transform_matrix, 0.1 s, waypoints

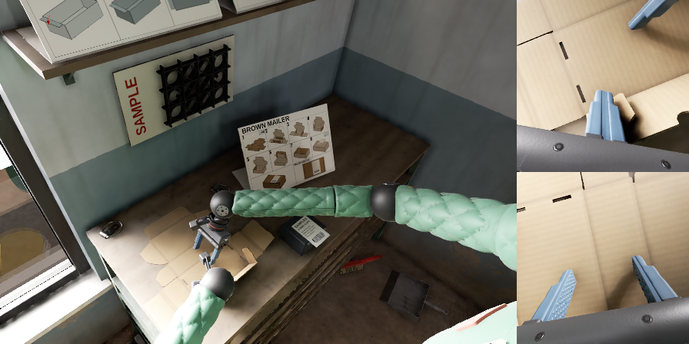R 775 61 18, -7 42 -91, 99 16 0, 72. L 645 123 32, 41 -7 -91, -42 -90 -12, 0. Base. Camera 199 342 1026, 55 -46 -69, -59 -81 7
right matrix: -0.141 0.988 -0.067 0.775 0.894 0.156 0.419 0.061 0.425 -0.001 -0.905 0.018; gripper: 0.072
left matrix: 0.814 -0.415 0.406 0.645 -0.426 -0.902 -0.069 0.123 0.395 -0.117 -0.911 0.032; gripper: 0.000
base: 0.000 0.000 0.000

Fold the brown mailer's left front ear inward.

right matrix: -0.131 0.989 -0.065 0.774 0.899 0.146 0.412 0.061 0.417 -0.004 -0.909 0.006; gripper: 0.071
left matrix: 0.844 -0.361 0.398 0.647 -0.360 -0.929 -0.078 0.137 0.398 -0.078 -0.914 0.045
